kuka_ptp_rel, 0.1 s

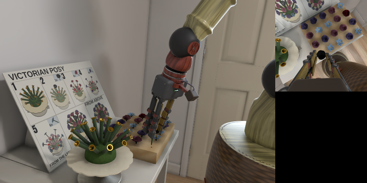R joints -8 -22 44 126 -28 25 75, 380 -6 111, 20 -17 -96, -67 -74 -1, 34. Torso joints 135. Base. Camera 368 641 390, 11 -96 -25, -99 -14 7

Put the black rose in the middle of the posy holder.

PTP_REL {A1 -0.69, A2 -0.21, A3 -2.87, A4 -0.28, A5 2.52, A6 2.82, A7 -4.54}
GRIP(30.6)
